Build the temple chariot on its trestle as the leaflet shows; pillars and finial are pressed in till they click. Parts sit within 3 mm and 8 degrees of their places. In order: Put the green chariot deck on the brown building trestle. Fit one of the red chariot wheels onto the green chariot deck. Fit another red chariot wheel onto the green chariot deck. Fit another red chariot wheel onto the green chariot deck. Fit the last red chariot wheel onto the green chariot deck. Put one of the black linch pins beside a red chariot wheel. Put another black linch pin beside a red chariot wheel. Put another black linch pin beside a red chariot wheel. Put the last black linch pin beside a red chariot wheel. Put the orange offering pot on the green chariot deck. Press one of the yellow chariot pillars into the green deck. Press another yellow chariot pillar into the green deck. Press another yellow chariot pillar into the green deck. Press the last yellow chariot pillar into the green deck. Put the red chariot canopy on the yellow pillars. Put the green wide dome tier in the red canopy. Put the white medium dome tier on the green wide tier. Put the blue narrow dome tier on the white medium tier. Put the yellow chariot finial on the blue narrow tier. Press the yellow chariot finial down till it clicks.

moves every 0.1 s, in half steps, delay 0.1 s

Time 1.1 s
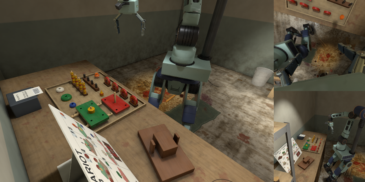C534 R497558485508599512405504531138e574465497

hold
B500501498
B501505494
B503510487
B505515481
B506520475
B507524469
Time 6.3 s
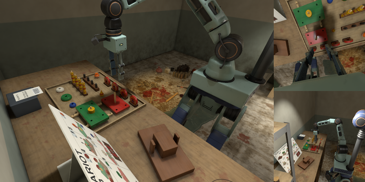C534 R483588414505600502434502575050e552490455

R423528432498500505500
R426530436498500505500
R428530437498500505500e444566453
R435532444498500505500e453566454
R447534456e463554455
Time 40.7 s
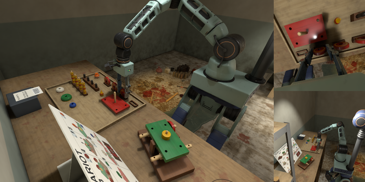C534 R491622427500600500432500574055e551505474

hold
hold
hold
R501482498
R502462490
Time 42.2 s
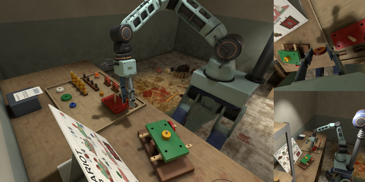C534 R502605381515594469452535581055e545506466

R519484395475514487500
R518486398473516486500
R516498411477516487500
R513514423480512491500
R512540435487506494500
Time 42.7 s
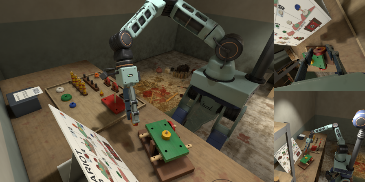C534 R507604355521583449469555577055e538514461

R507560450
R504556471
R502538490
R499518502
R499506502
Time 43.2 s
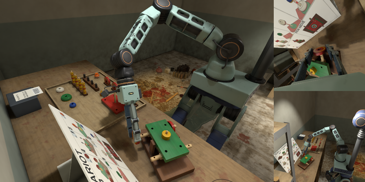C534 R509615348521582447470557576055e533521457

hold
hold
hold
hold
hold
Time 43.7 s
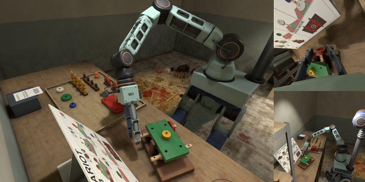C534 R508615348521582447470557576055e533521457

hold
hold
R506500501499502502500
R513502501
R518502504
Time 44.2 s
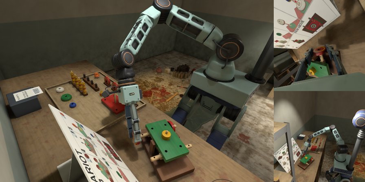C534 R510615348520582446470557576055e533520457

R520502505
R523502508
R526500510
R526500510
R525500509
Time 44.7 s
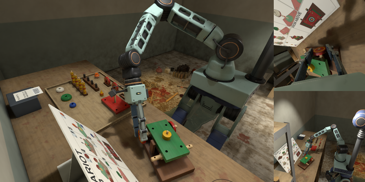C534 R516615350520582446470557576055e536517460

R517500506
R511500505
hold
hold
hold
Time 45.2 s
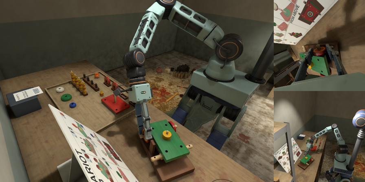C534 R519615352520582446470557576055e537516461

hold
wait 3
R500500500500500500510
hold
hold
hold
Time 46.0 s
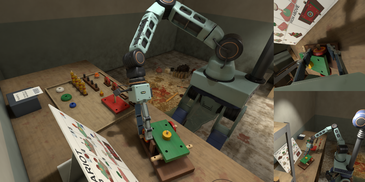C534 R519615352520582446470557576065e537516461

R496492505
R492478514
R482462531
R472452551
R467460568505496502505
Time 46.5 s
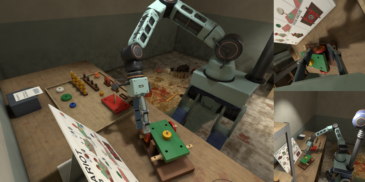C534 R515608358520582446470557576065e540514467

R467480582516490509500
R468498586521486512500
R465504596521486512500
R462504604518488508500
R461502605518490508500
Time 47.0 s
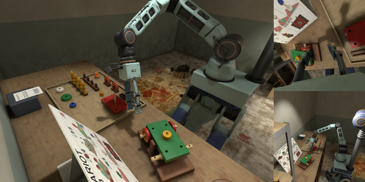C534 R505606382517591461457542580070e547509472

R462502604519488511500
R463502602519488511500
R463502602520490509500
R460502603520488509500
R462502604519488511500
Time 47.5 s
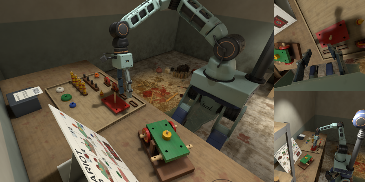C534 R493606410511597478445524580070e551506476

R463502602517490510500
R462502604519488511500
R462502604521488512500
R464504594519490511500
R471508579516492507500
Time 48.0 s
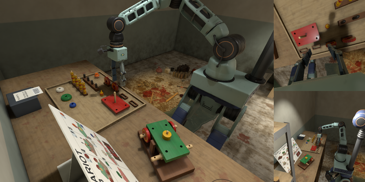C534 R483607435503600494435507576070e554505478

R479516556511494505500
R489522530
R495518511
R499510502
hold
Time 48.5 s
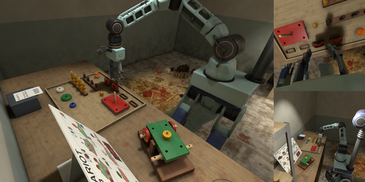C534 R479611445500600500432500574070e554508480

hold
hold
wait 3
R498516499
R498532499
R498544499
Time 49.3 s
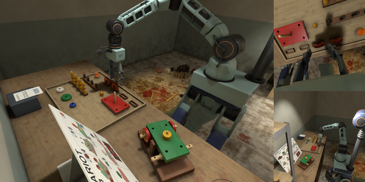C534 R479612445500600500433500574070e554508480

R499544497
R500534500
R500520500
hold
R500502500
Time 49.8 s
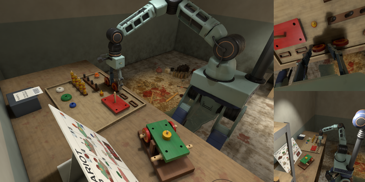C534 R479622445500600500432500574070e551513480

R500500500500500500474
hold
hold
hold
hold
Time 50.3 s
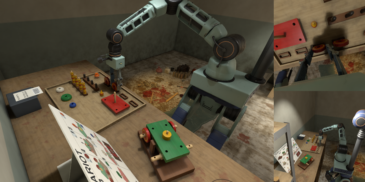C534 R479622445500600500432500574055e551513480

hold
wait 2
R500482500
R503460497
R514434484
R525422470502500501500
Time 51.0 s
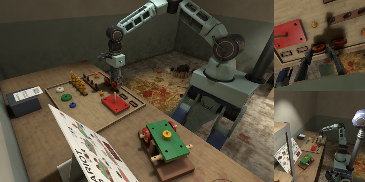C534 R479616444500600500432500574055e553508480

R532434459506508501500
R533460460511518500500
R529478465514524502500
R526484468516528503500
R527486464517530501500
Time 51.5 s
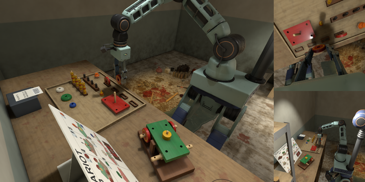C534 R487604436498600508442493581055e557496473

R532488459519532502500
R539488452519532502500
R544488447519532502500
R545488444518532504500
R547490444518532504500
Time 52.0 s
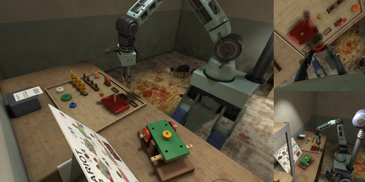C534 R498600423500596527470474592055e555487453

R546488446519532502500
R544488445517532501500e486494434
R545488444516532503500
R548488443518532504500
R546490446519530502500e471520456
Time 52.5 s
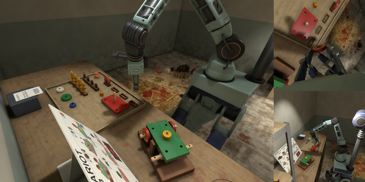C534 R509597410506591541497459591055e553485439

R545490448517530501500e469526462
R542490451517530501500e475520458
R538490456514526502500e477520463
R527494469511518500500e479522479
R517496481506512501500e484518493
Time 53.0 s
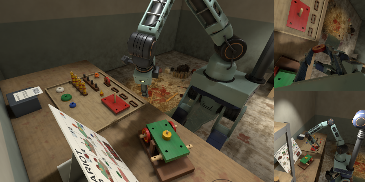C534 R521594397516583553522445581055e546490427

R509498491
hold
hold
hold
B500500503
B500500511
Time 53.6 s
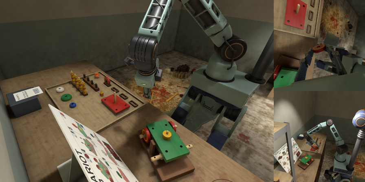C534 R524593394518582554526443578055e544492426

B500500523
B500500536
B500500548
B500500557
B500500565
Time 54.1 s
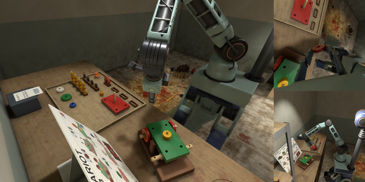C534 R529593383511582556516443580055e546492415

B500500571
B500500574
B500500577
B500500578
B500500575
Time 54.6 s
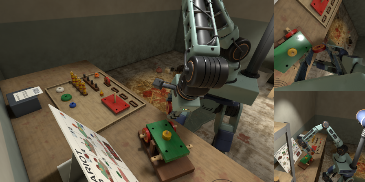C534 R546593360495582557494443582055e553492396

B500500571
B500500565
B500500555
B500500546
B500500535
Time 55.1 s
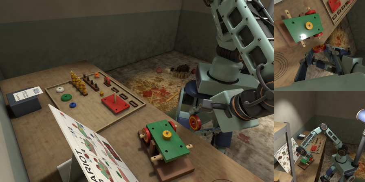C534 R564593346483582555476443578055e561492384

B500500523
B500500510
hold
hold
R498514499 B500500500
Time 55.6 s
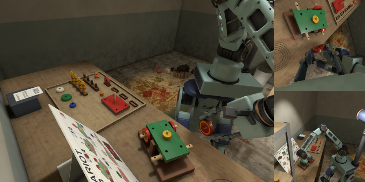C534 R570593342479582553470443576055e565492380

R495530498
R489554495
R485572493e463556479
R485574493e461560480
R485564493498498499500e474546484
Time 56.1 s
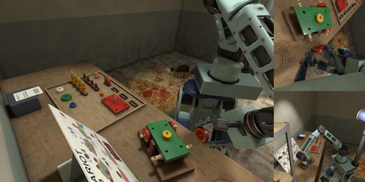C534 R568606341479582554470442576055e558503375

R491546496
R495528498
R498510499
hold
R500500500
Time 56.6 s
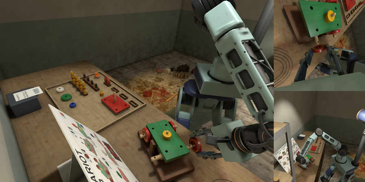C534 R566615340479582553469443576055e557507373

hold
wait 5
R494500499501500503500e496506500
R488500497e490512502
R483500494e484516506
R479500493500502500500e484516506
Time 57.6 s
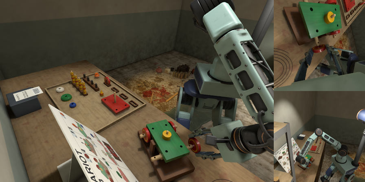C534 R564615340478582553469442576055e555509373

R476500494e489512504
R475500493e494508504
R473500492
R475500491
R481500494
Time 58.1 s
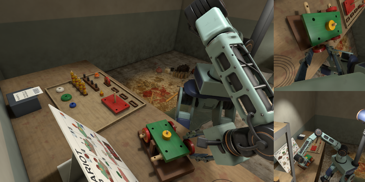C534 R559615338478582553470442576055e553512374

R489500495499498502500
R495500498
hold
hold
hold
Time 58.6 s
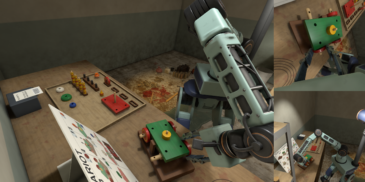C534 R556615337477582553470442576055e553512374

hold
hold
hold
R500500500500500500510
hold
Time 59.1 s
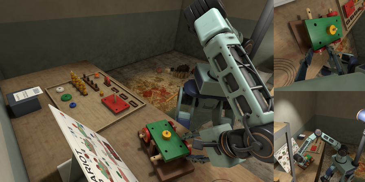C534 R556615337477582553470442576055e553512374

hold
hold
R504492495
R510478487
R514452484
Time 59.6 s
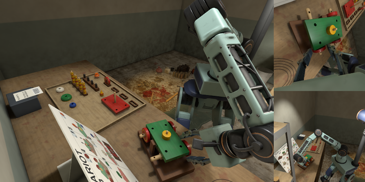C534 R556614336477582553470442576065e554511373

R513426491
R496418514
R469430545
R449454569497498497505
R440478580490492493500
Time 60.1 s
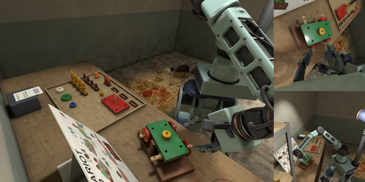C534 R554596340477582552469443576065e554499385

R436496583486490492500
R435504585488492492500
R435508585490492493500
R434508587490492493500
R437506586492494494500
